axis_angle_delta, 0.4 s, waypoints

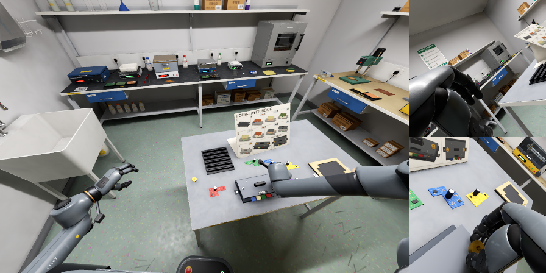R 516 -366 54, 1 0 -100, 52 -85 0, 18, tips 18 30 123, 25 63 125, 6 64 124, -14 43 57. L 438 361 171, 58 -27 -77, -69 32 -64, 46, tips 17 -15 123, 26 -78 125, 6 -78 125, -13 -40 67. Base. Head 3 45. Camera 132 5 751, 71 3 -70, 5 -100 0

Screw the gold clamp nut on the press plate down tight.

right position: 0.1 -0.3 0.0; rotation: 0.00 0.00 -1.00 45.5; gripper: 0.3; thumb: 0.3 2.8 -1.1; index: -0.1 -1.4 -0.5; middle: 0.0 -1.4 -0.6; ring: 0.0 0.0 0.0
left position: 0.0 -0.1 0.0; gripper: 4.6; thumb: 0.0 0.0 0.0; index: 0.0 0.0 0.0; middle: 0.0 0.0 0.0; ring: 0.0 -0.1 0.0
base: 0.0 0.0 0.0
head: -0.1 0.0
